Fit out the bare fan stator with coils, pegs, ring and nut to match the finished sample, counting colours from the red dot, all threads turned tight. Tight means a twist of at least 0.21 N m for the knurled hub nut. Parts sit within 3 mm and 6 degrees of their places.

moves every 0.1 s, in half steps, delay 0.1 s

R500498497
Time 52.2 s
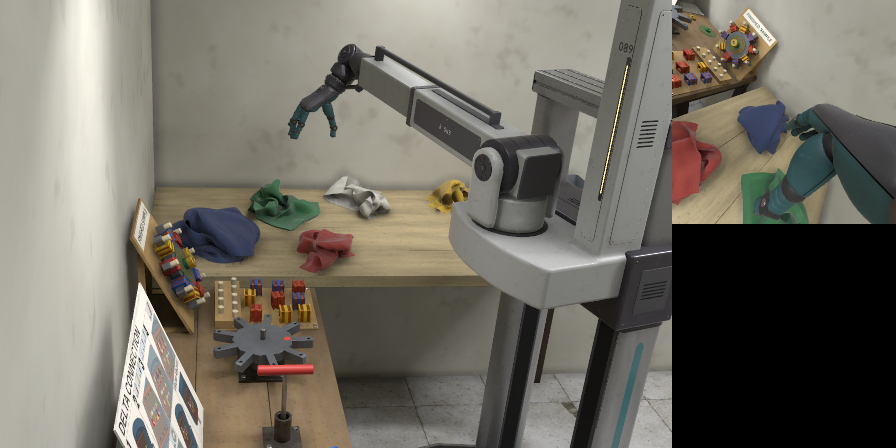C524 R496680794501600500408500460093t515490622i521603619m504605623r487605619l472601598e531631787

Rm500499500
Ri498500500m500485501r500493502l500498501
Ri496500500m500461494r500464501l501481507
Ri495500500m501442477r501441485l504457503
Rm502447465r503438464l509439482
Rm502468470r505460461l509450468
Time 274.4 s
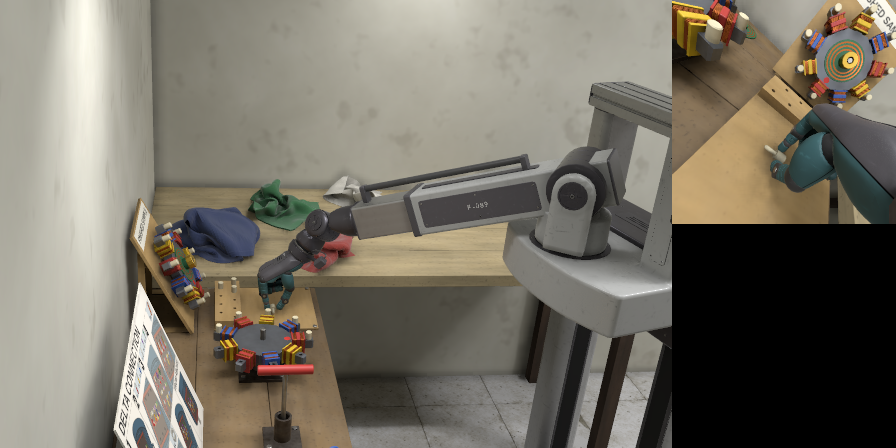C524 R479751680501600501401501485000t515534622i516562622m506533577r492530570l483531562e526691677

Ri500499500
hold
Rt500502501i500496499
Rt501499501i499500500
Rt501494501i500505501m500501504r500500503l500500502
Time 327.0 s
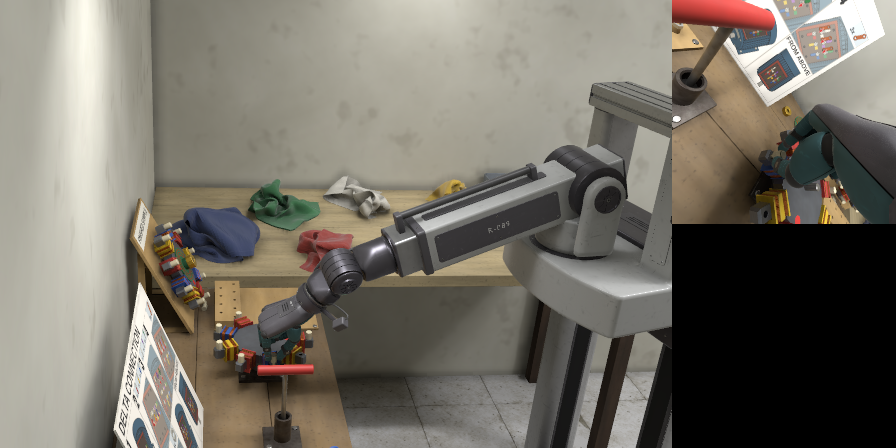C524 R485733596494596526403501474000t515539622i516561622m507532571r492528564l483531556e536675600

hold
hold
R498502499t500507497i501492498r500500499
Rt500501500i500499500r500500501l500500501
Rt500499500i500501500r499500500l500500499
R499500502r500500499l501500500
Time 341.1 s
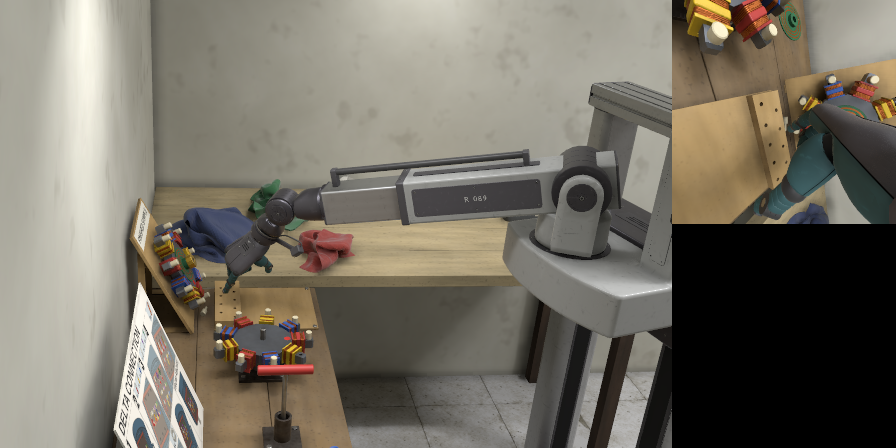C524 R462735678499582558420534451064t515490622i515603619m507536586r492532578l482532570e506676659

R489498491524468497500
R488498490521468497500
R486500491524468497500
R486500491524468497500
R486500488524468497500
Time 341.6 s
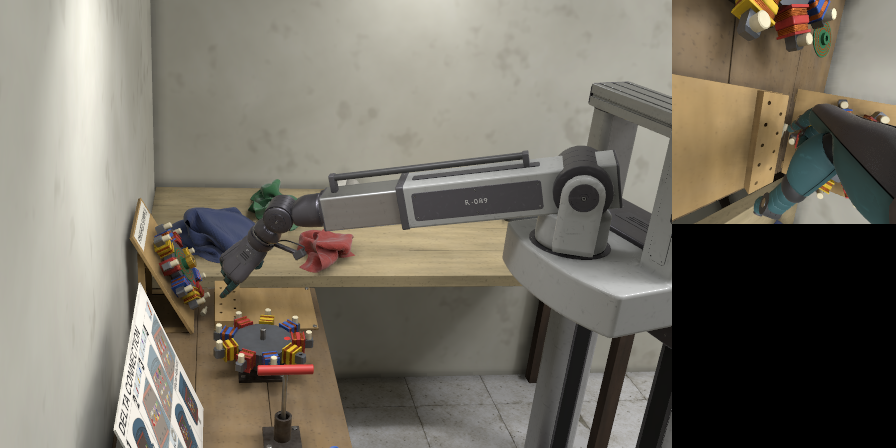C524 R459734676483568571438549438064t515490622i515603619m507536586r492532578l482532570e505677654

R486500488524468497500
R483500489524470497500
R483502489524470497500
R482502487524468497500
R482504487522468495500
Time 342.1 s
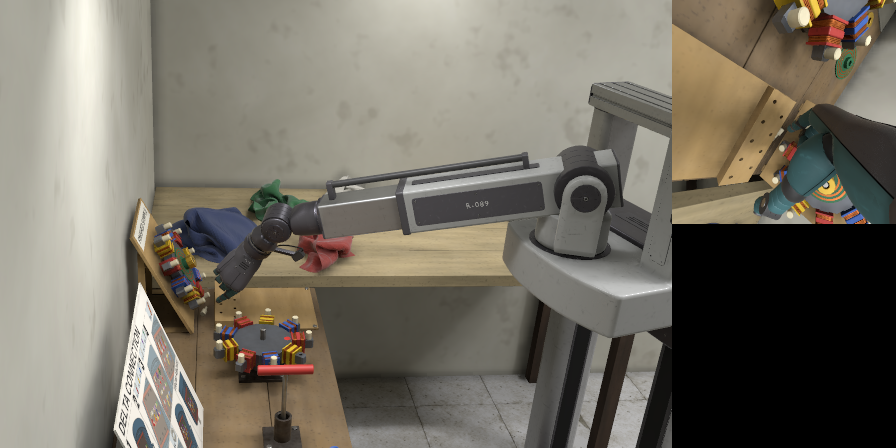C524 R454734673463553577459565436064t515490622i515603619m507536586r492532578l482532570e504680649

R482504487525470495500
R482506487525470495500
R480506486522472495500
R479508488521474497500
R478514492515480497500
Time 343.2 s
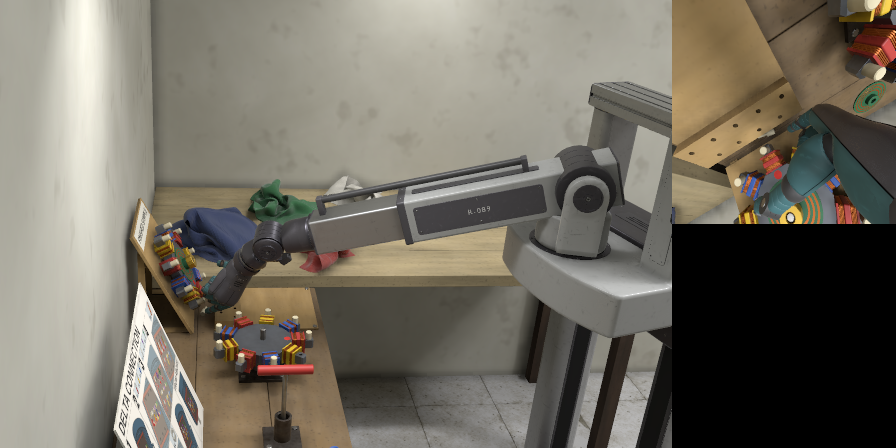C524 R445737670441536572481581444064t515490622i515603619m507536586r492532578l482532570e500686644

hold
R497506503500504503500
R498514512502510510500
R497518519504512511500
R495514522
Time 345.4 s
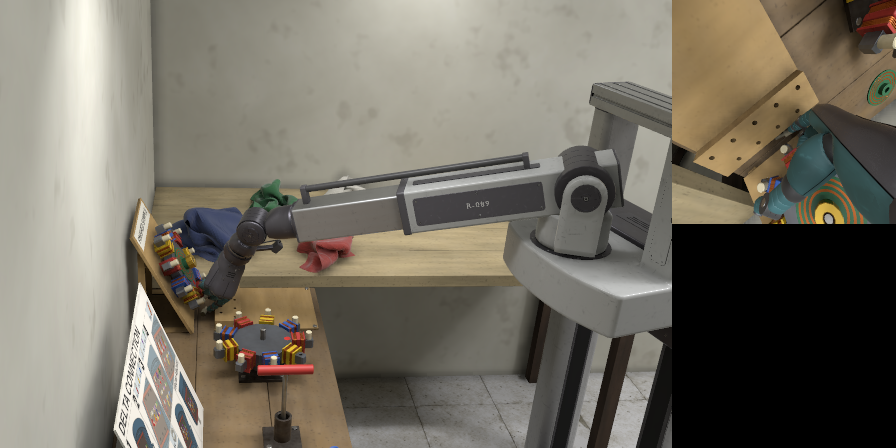C524 R445740678453551572489577437064t515490622i515603618m506536587r491531579l482532571e491685654

R511506496488518521500i504502500r500502500l501500500
R511506493488520524500r500501499
R508508494489518525500r500499499
R507508495491518526500
R505508497492518528500i500501500
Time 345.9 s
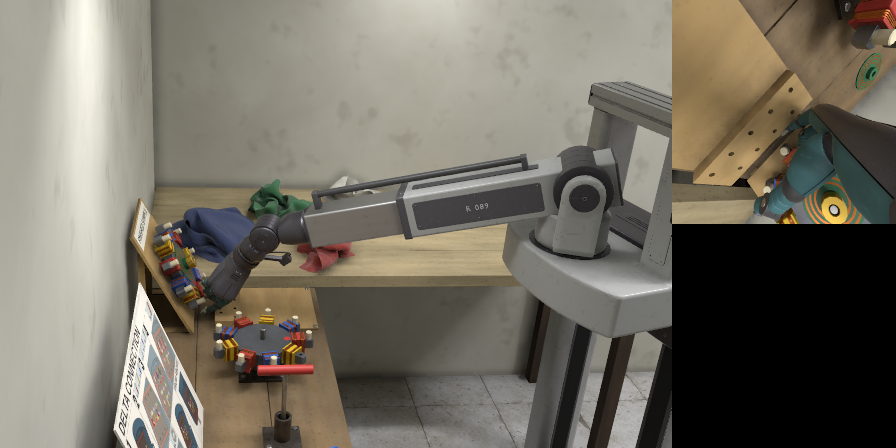C524 R447742677453549573464566433065t515490622i518604619m506536587r491533579l483532571e500689654

R503510500492516528500r500499499l499500500
R500510503495512522500i497500500l500501500
R495506509i497499500l500500501
R495504509
R498502506500500500500
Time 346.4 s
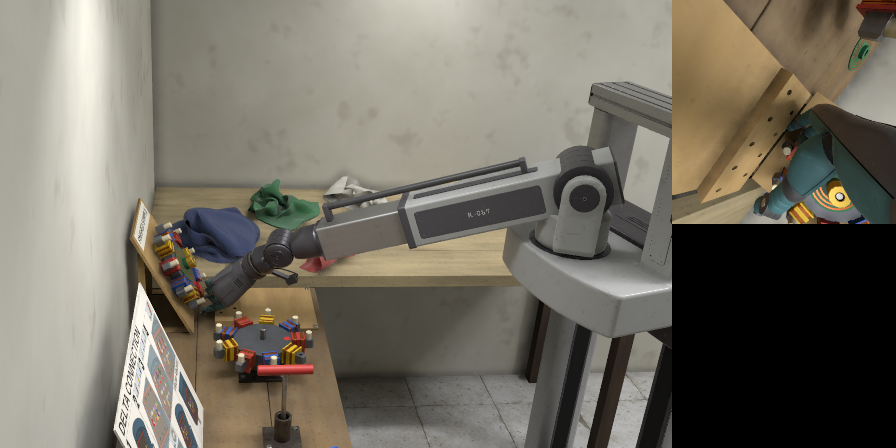C524 R447743679453544576447555436065t515490622i516604618m506536587r491532579l482532571e504694654

hold
hold
hold
R497502500
R496502502
R497502500
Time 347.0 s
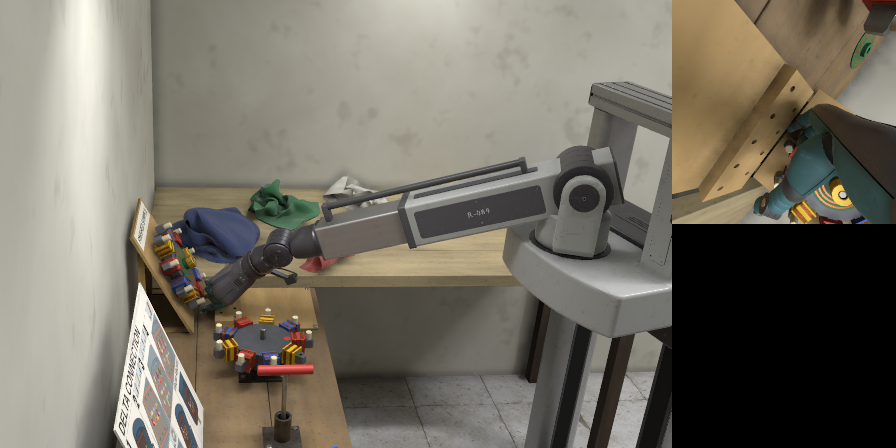C524 R447744679453544576447555435064t515490622i516604618m506536587r491532579l482532571e504694654

R500504500
R505506497500508503500
R510504495499516502500m501501500
R511502493491522498500
R510500495485526493500
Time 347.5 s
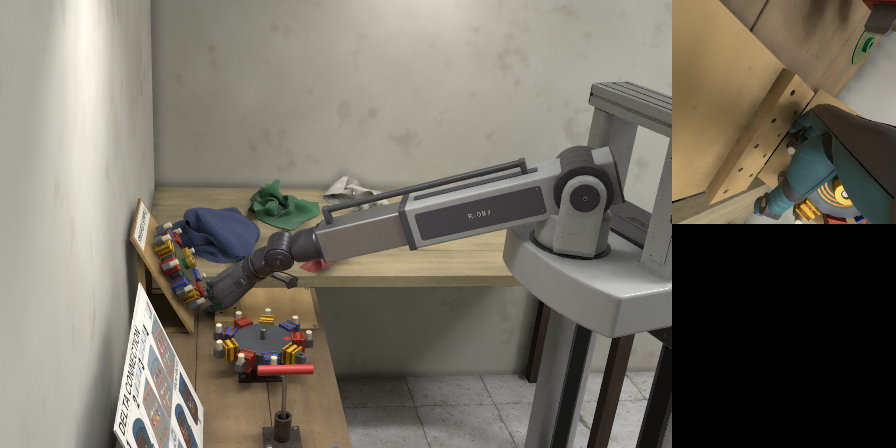C524 R449745679461546579441553440065t515490622i515603618m506537587r491532579l482532571e505694651

R510502495479528490500i501500500
R510502495479526490500
R505498497485516493500
R503494497495504496500
R497490497502490491500
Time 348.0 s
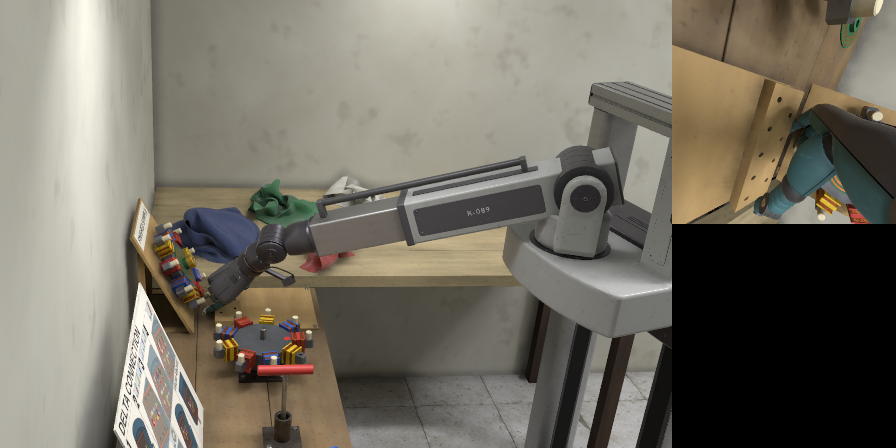C524 R451745678477559578434549444065t515490622i516604618m507537587r491532579l482532571e501690651

R494488495506480487500
R490486494506474484500
R488486492509472484500
R486486491510472485500
R489488491510476485500
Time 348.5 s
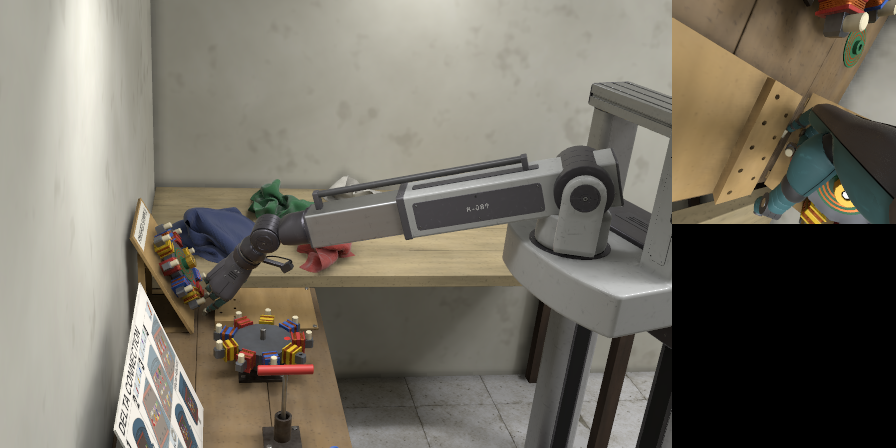C524 R449741676468557575455561435065t515490622i516603618m507537587r491532579l482532571e497685652

R494492495506486490500
hold
R498500499500498500500
hold
hold
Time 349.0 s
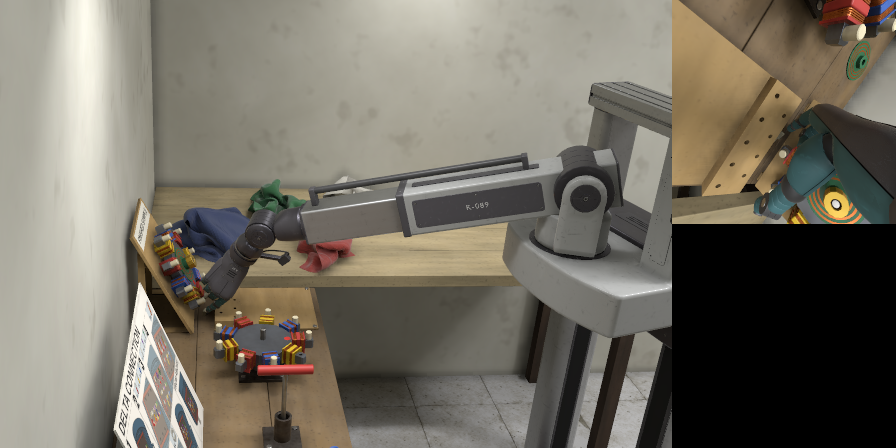C524 R448740675465557575462564433065t515490622i516603618m507537587r491532579l482532571e496684652

R500504506511504512500
R502508510519506524500
R501510511522504529500
R498512514520500530500
R498512514515498523500
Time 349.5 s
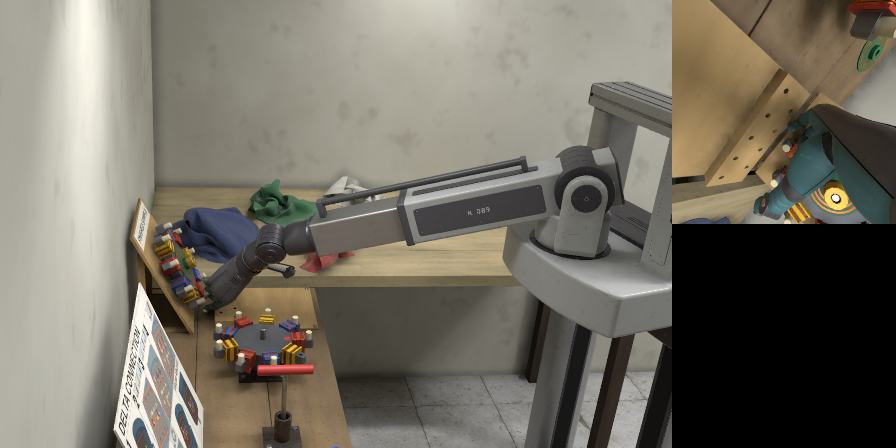C524 R448741679459539582448564444065t515490622i516603618m507537587r491532579l482532571e503692649

R498510512508500515500
R498510509496504507500
R499510507485508506500
R500510506481510504500
R503508503482508503500
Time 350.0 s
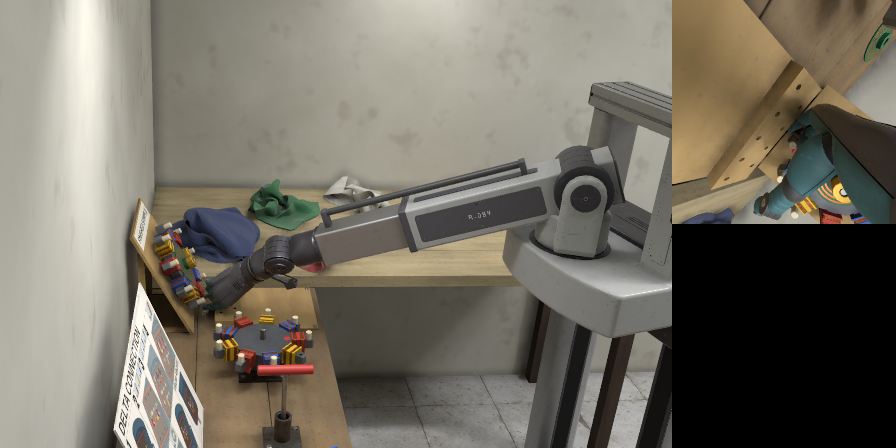C524 R448744681459539582440557443064t515490622i515603618m507537587r491532579l482532571e504696651

R502506501489504501500
R500504500496502499500
hold
hold
R498502499498500499500i501502500
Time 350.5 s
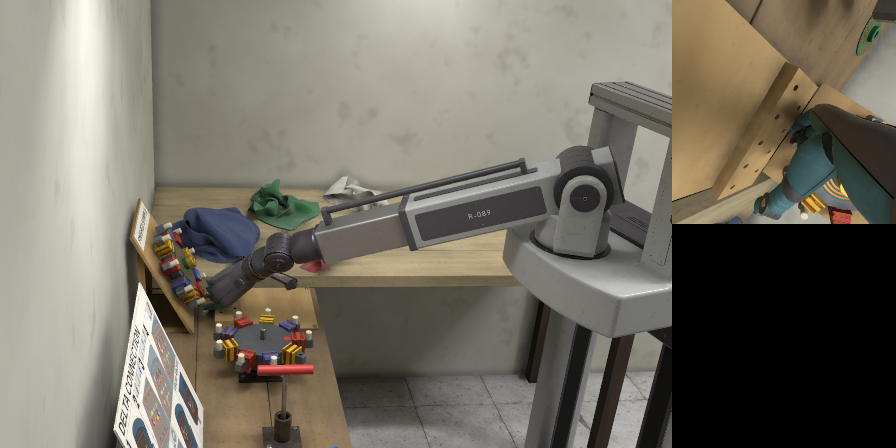C524 R448745681461544581439553442064t515490622i515602619m507537587r491532579l482532571e504695652

R500504497497502500500i502502499
R500504494497502500500
R499504492496500499500i502503499
R499502489496500499500
R500502484496500499500i503504499m499499500
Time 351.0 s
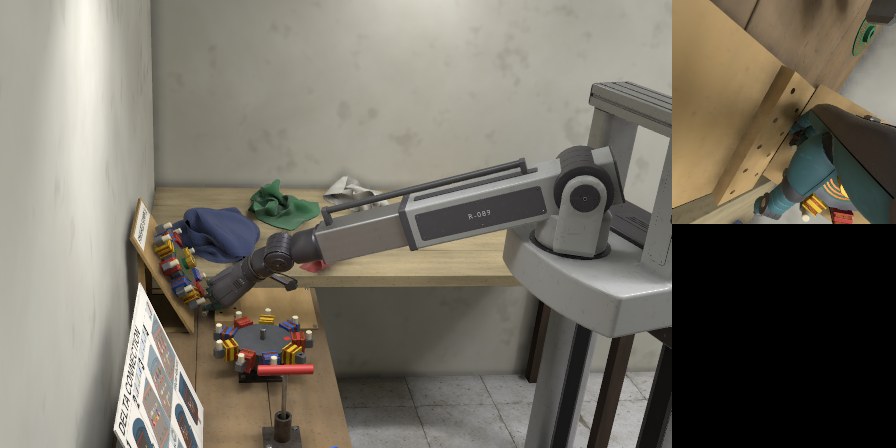C524 R448745680461546580438551440064t515490622i515602619m507537587r491532579l482532571e505695652

R500502482
R498502480i503504498
R498502480i503504498
R500504482
R499502486500500500500
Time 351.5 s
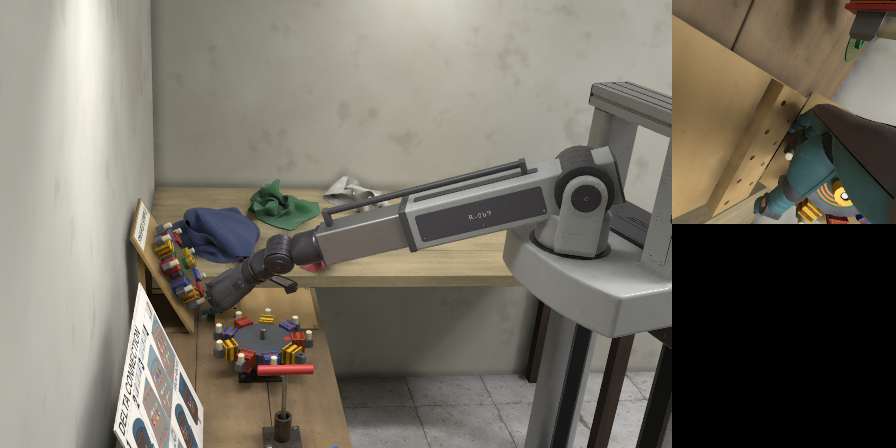C524 R449745675461547579438550440064t515490622i515602618m506536587r491532579l482532571e505695649

R498500490i503503500m501501500
R497494495501498493500i502500501
R495486496503496484500i502498501
R494482498502492476500i501496501
R494480495499488470500i499499500
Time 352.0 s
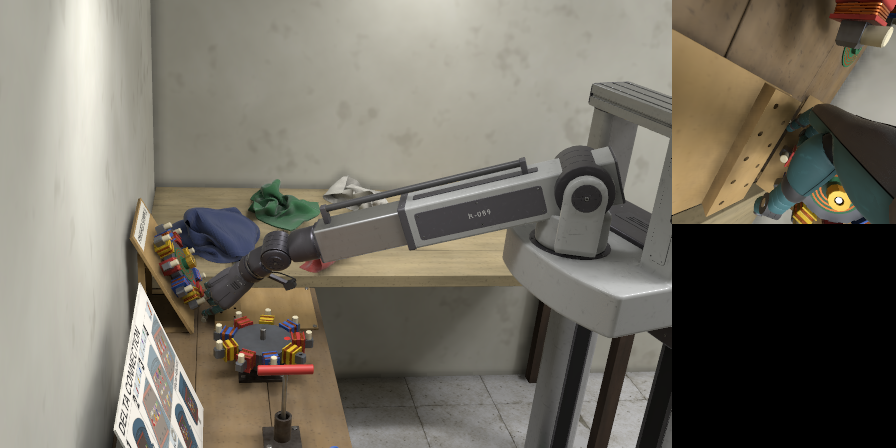C524 R448743674463550578444556438064t515490622i518602619m507537587r491532579l482532571e502691648

R495478493500486469500i498501500
R499480492502488470500i498503500
R502482494502490473500
R502484494499490476500
R501492496499494486500
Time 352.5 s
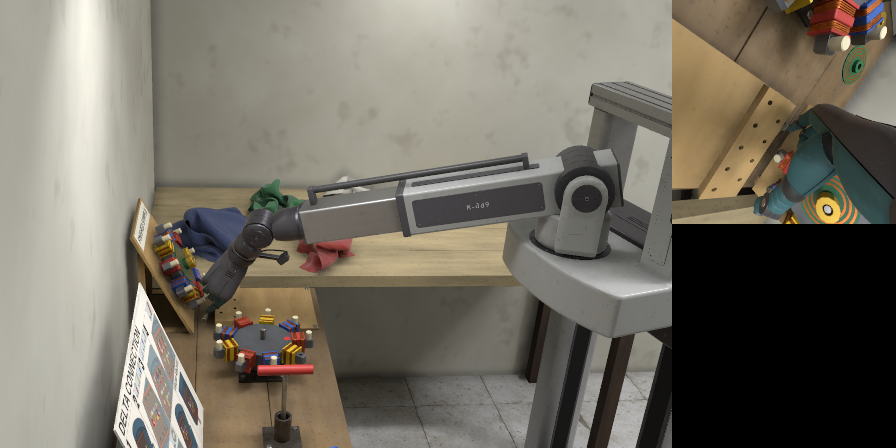C524 R449738672469559574467567433065t515490622i516604618m507537587r491532579l482532571e493681649

hold
hold
R500504506494508510500
R502512510486516522500
R502518513484520528500
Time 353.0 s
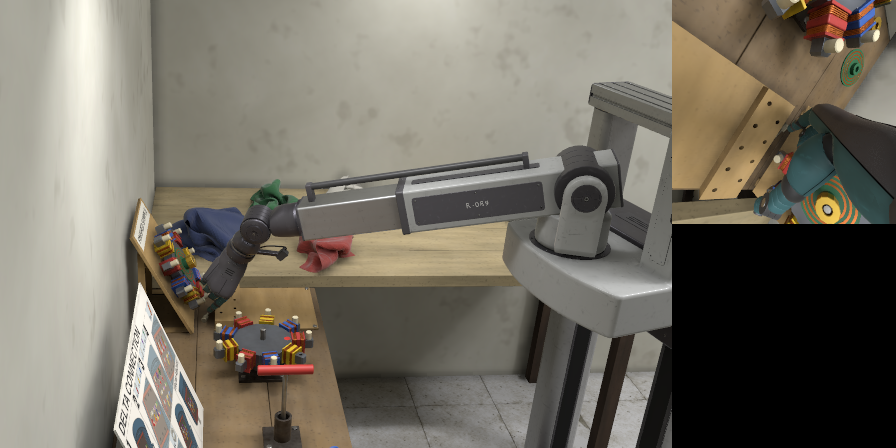C524 R449739673469561573461562432065t515490622i516604618m507537587r491532579l482532571e495682651

R501520511484520531500
R499524507484518531500
R500528506484518528500
R502524504488514521500
R504518501494508513500
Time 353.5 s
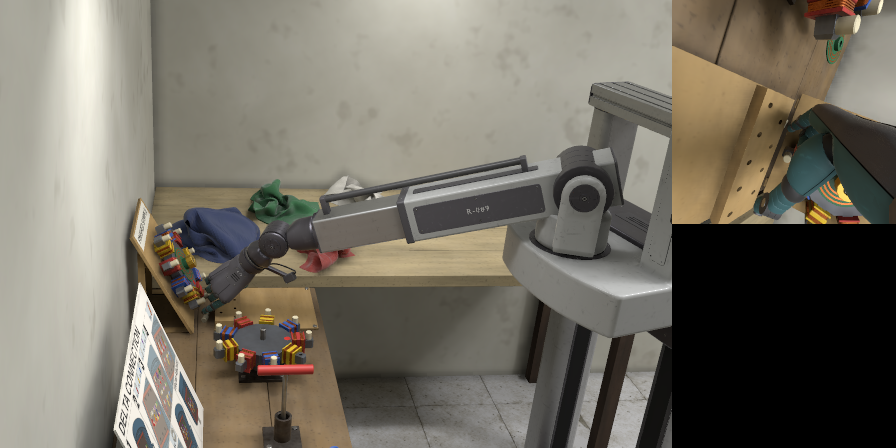C524 R449745675465563570436539433065t515490622i516604618m507537587r491532579l482532571e504691654

R501512498498502506500
R500510497499500502500
R498508496497502500500
R499506492496502502500
R502504486493504502500
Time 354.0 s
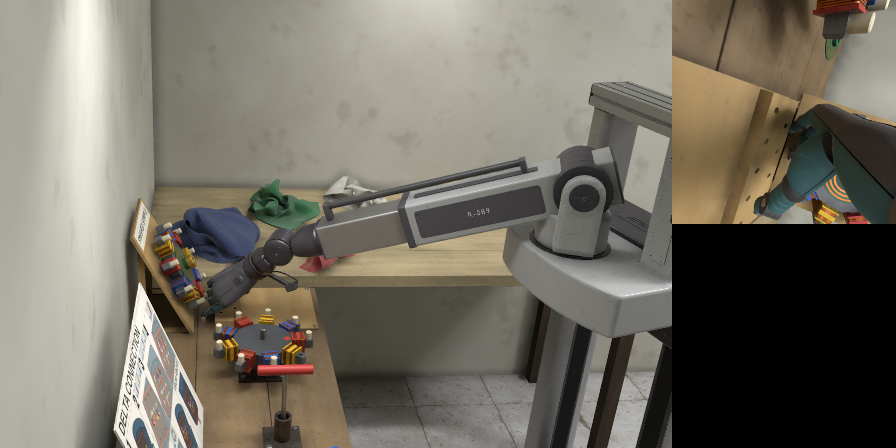C524 R449747674465563569434535434064t515490622i514602619m507537587r491532579l482532571e505694654

R504504480492508501500m499500500
R502506479490510502500i502502500
R501506477490508502500
R501506477487508502500
R501506477489508501500i503502500
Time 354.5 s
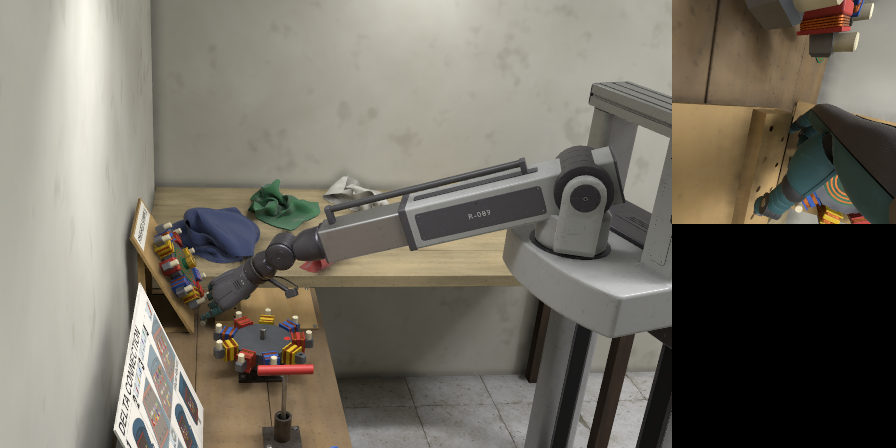C524 R450748668468569565428527436064t515490622i514603619m506537587r491532579l482532571e506694651

R501504480492506501500
R500504484493504502500
R499502492i503502500
R498496499498502496500
R497486500494502485500
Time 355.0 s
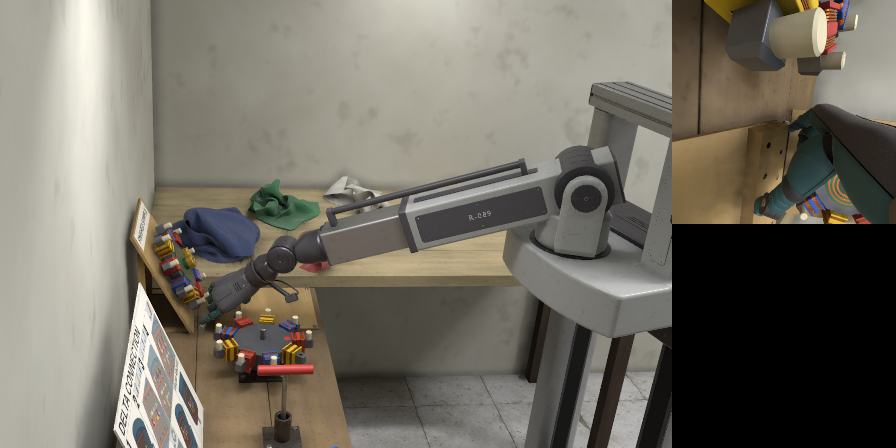C524 R451749665470572562425523438065t515490622i516604618m506537587r491532579l482532571e507694649

R496478499489502473500
R497476497487500466500
R500476494487500466500i498499500
R501484496491500479500
R500494497496500492500
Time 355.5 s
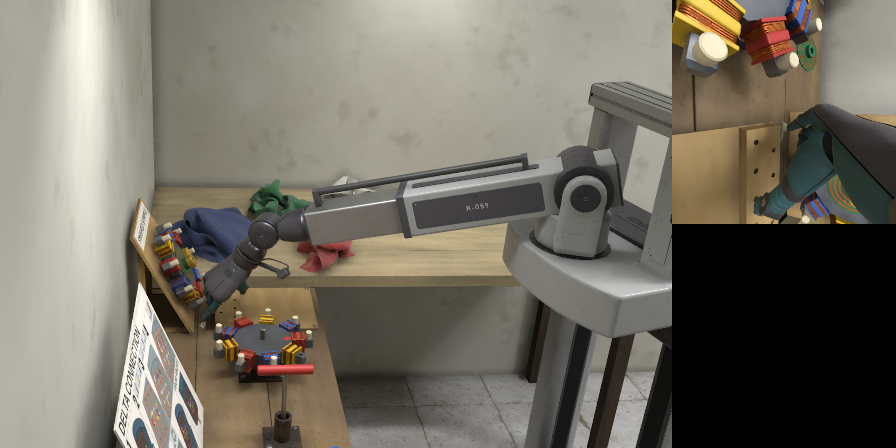C524 R452744664489583555431534436065t515490622i516604618m506537587r491532579l482532571e496683652

hold
hold
R500506500492510506500
R500510500484518513500
R500514500480522514500
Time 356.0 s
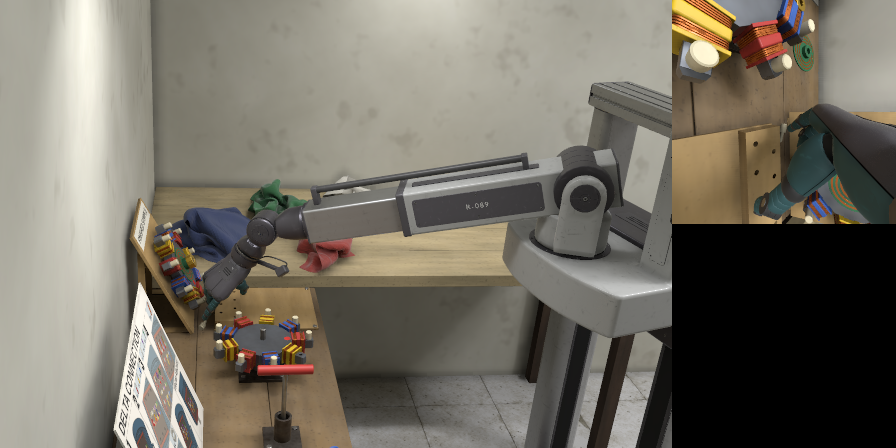C524 R452745664490586551426528438065t515490622i516603618m506537587r491532579l482532571e498685653

R500516500480522514500
R500518500481522513500
R500518500481522513500
R500518497485516511500
R500516497492510506500
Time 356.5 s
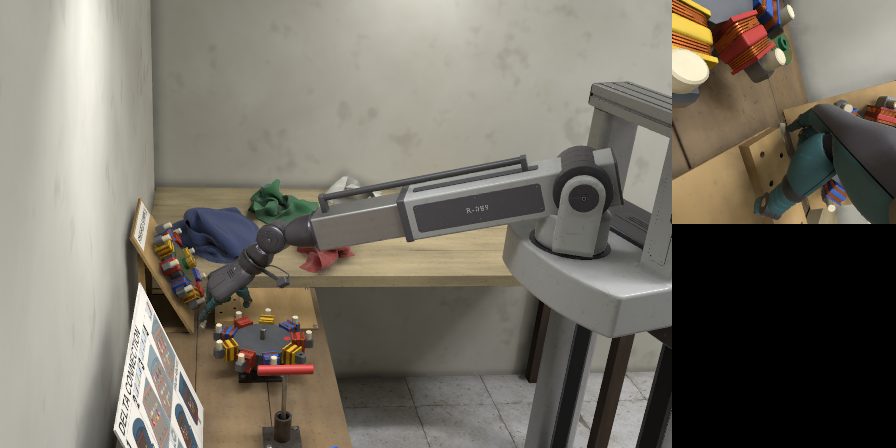C524 R452749663488592538414509451065t515490622i516603618m506537587r491532579l482532571e503690656

R500512497496504502500
R498508499
R500506497
R501504493500502500500
R500502487
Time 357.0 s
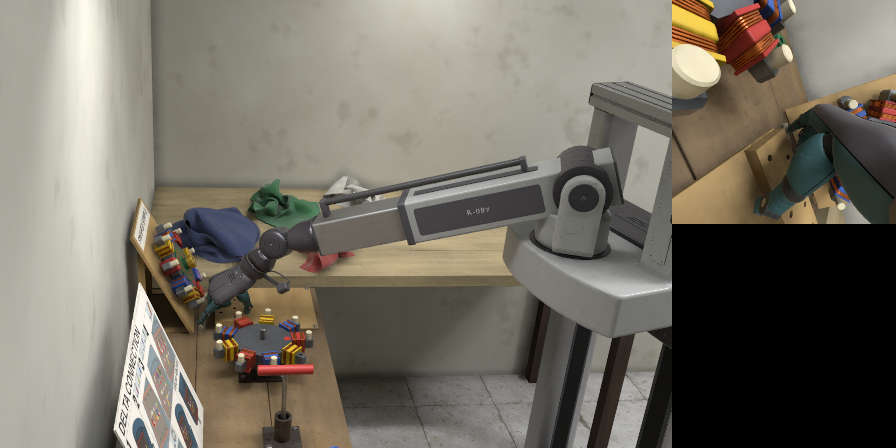C524 R452751663487592536412507453065t515490622i514604618m506537587r491532579l482532571e503692655

R500502482498504499500
R501502480497504497500
R501500480497504497500i501499501
R500500482498504499500
R500500482498504499500
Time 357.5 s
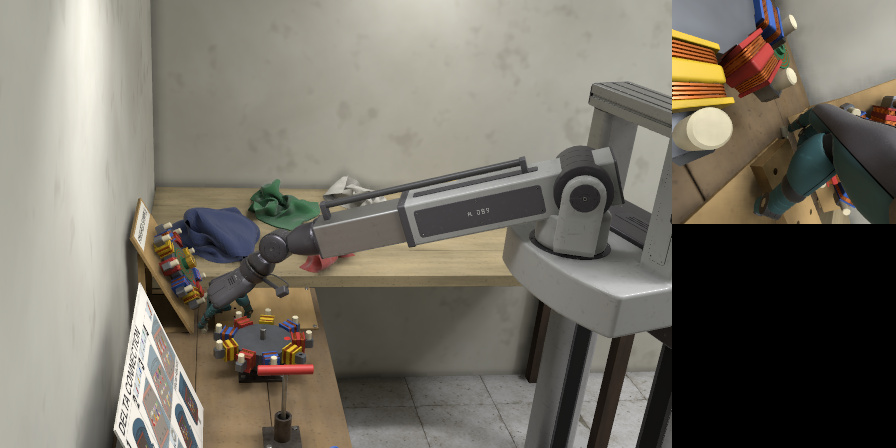C524 R452751658490593535411507456064t515490622i516603619m506537587r491532579l482532571e503692651

R501500480498504499500
R501500480498504499500
R501500483498504499500i500501500
R500500487
R498498493498502499500
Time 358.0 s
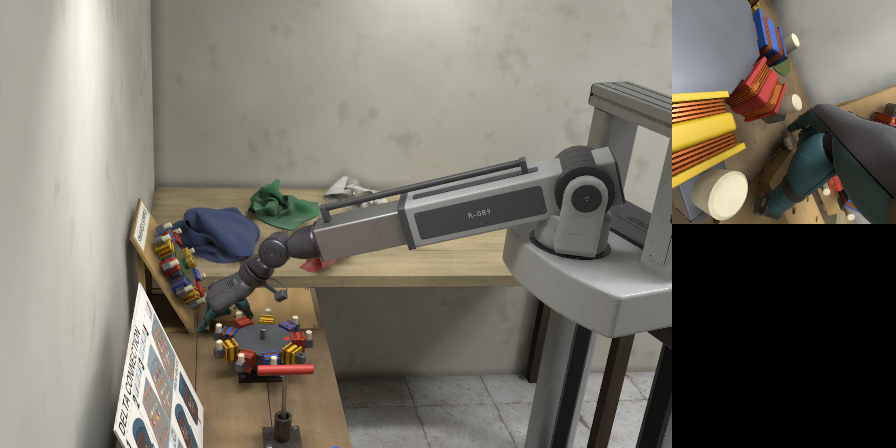C524 R453751654492594534409507459064t515490622i516603619m506537587r491532579l482532571e503692647

R498494499501500498500
R499488502505496497500
R498482499509490492500
R497480497512488489500
R498482499512490492500
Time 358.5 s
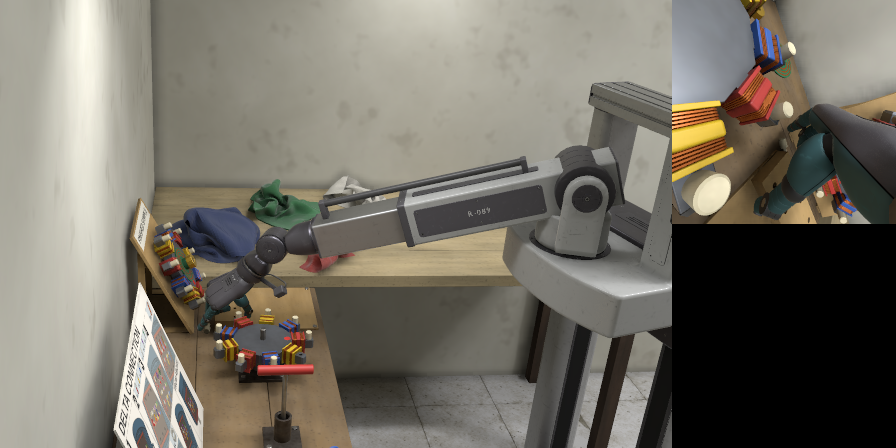C524 R453748654494592539412514454065t515490622i516604619m506537587r491532579l482532571e501688646

R498490499507494495500
hold
hold
R500500500
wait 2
R503502503494512498500
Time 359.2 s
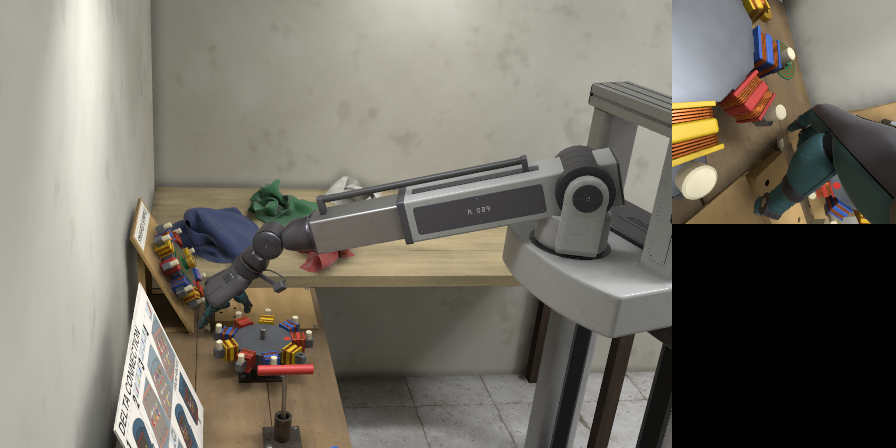C524 R453746654495591541414517453065t515490622i516604619m506537587r491532579l482532571e500686645

R508502506485524496500
R509502508481530494500
R508502506480530496500
R508504506480530496500
R508504506480530496500
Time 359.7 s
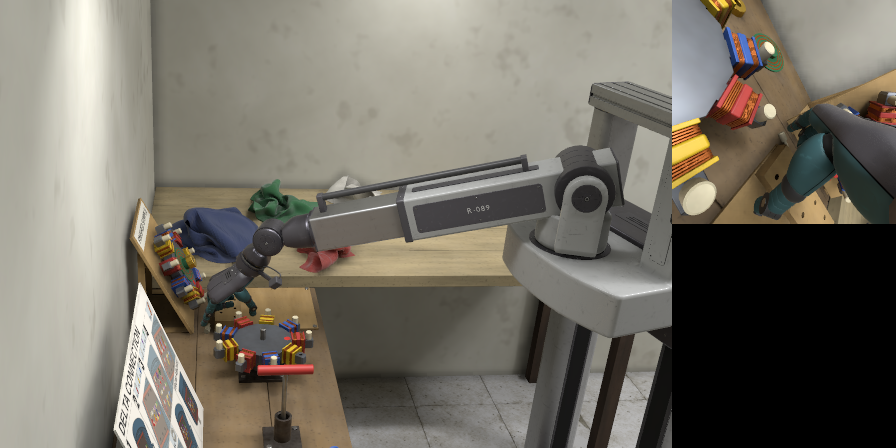C524 R456747655507596526405514473065t515490622i516604619m506537587r491532579l482532571e500686649

R508504506481530494500
R506502505483528496500
R503502503490518497500
R500502500496506499500
hold
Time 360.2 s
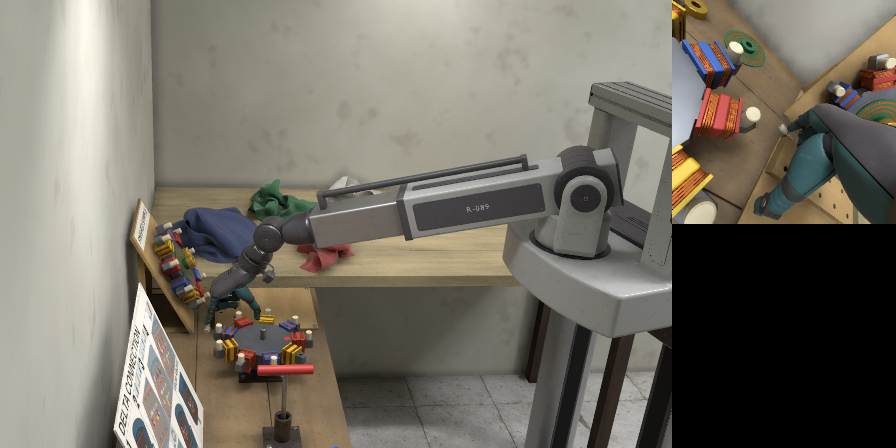C524 R457748655513598512402515490065t515490622i516604619m506537587r491532579l482532571e500686651

hold
R500504497503502497500
R498506496507502495500
R498508496
R500508497
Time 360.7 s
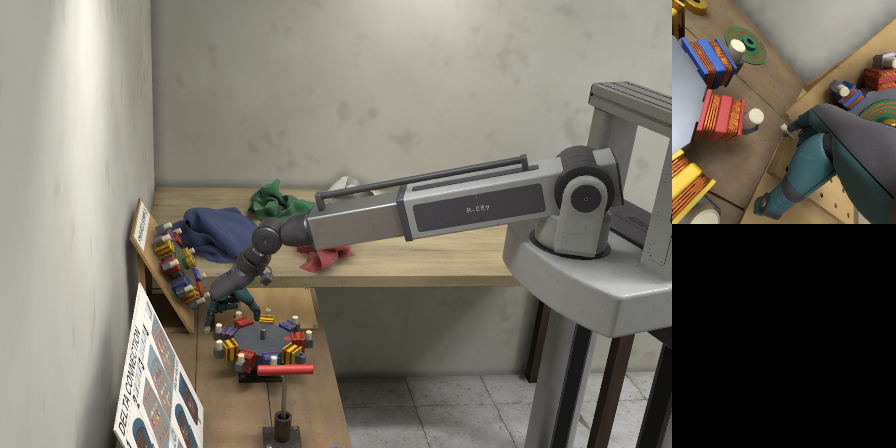C524 R457749655515598515402517491065t515490622i516604619m506537587r491532579l482532571e499687650

R500506497
R498504493
R498504487502500501500
R499504483500500503500i500499500
R497504482497498503500
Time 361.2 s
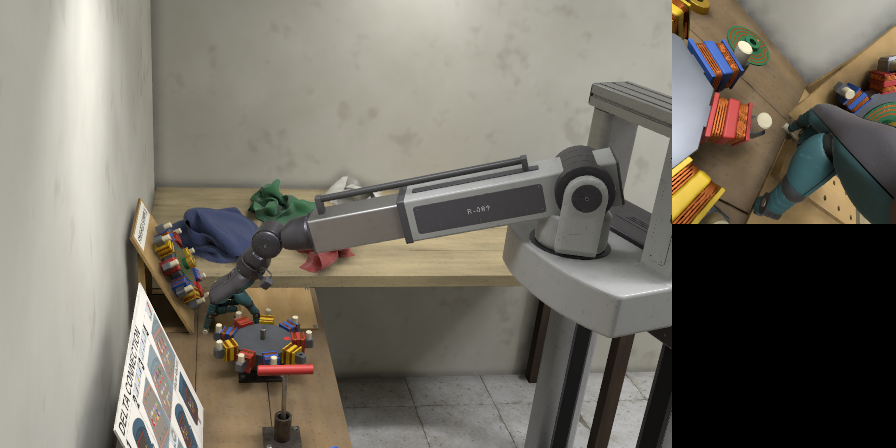C524 R457750653514598515402515491065t515490622i515604618m506537587r491532579l482532571e500687648

R496506483495496503500
R498506487492496504500i501499501
R499504492
R498504496497498500500i502499501
hold
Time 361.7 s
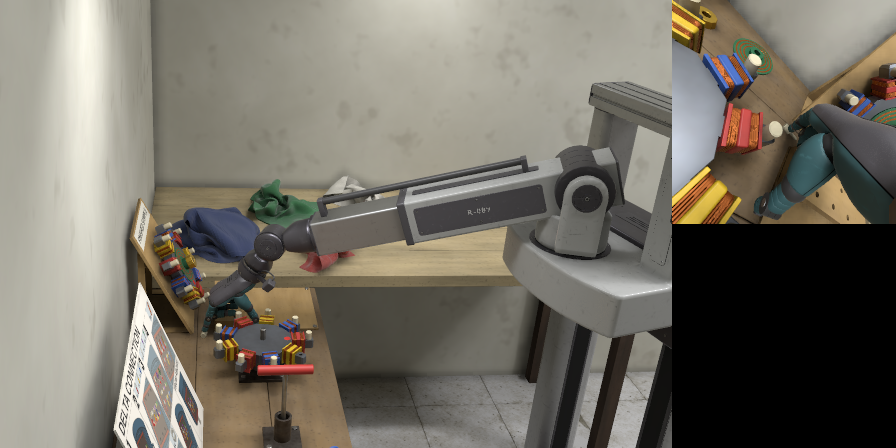C524 R457750650510599511401512488065t515490622i515604618m506537587r491532579l482532571e501688648

hold
R500502500
hold
hold
Ri501499500
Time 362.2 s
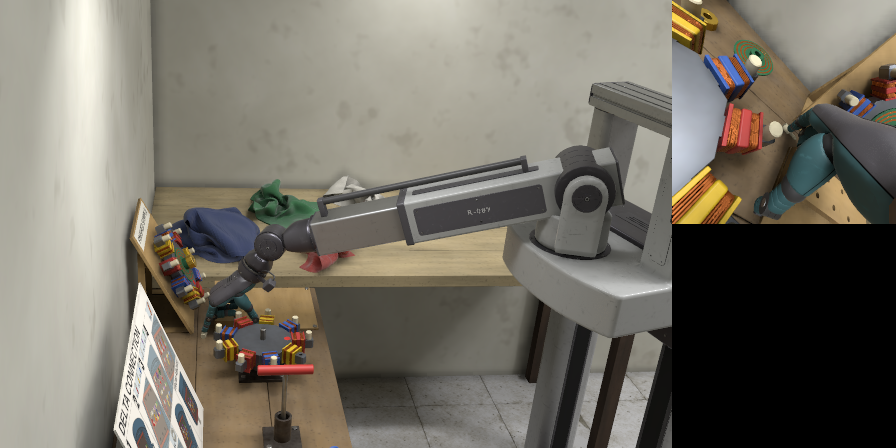C524 R457750650510599511401512488065t515490622i516603619m506537587r491532579l482532571e501688648

hold
R500504497498500499500
R498504496496498499500
R496504492490494499500
R496506489486492501500
R498508487481490504500
R498510487478488508500
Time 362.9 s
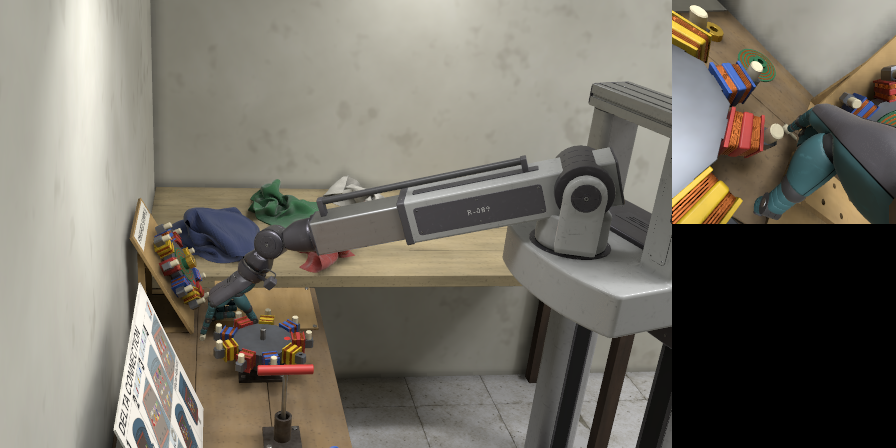C524 R456751647508600502402508482065t515490622i516603619m506537587r491532579l482532571e501690651

R498510487476492506500
R498508487476496503500
R498506487480498502500
R496504489486500501500
R498502493493502499500
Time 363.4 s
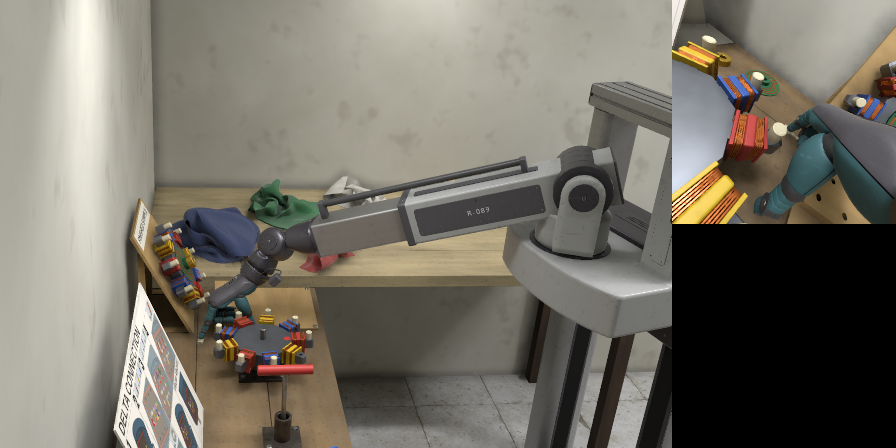C524 R455752644503599484403499477065t515490622i516603619m506537587r491532579l482532571e502694656

R500498497
R500492500500500497500
R499488502
Ri499500500
hold
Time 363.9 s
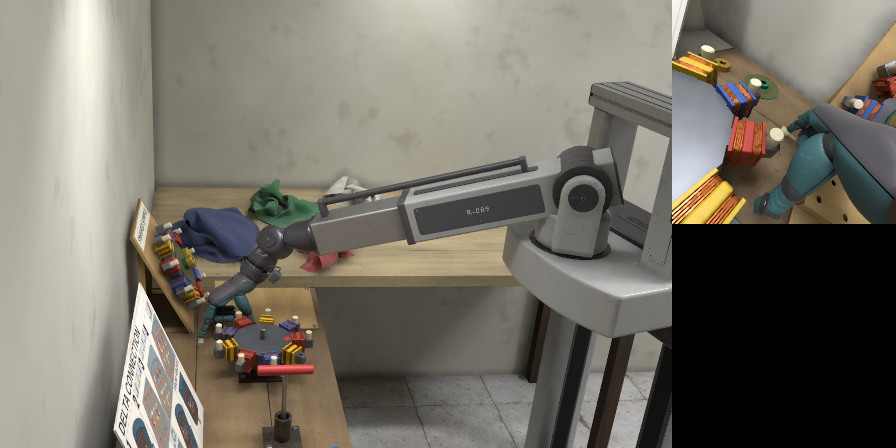C524 R456750644504598483402500478064t515490622i516603619m506537587r491532579l482532571e502692657

Ri499501500
hold
R498496499503498500500t500501500i500498501
R493486496515496497500t500505500i500495502
R488474492528494498500t501508500i500492503
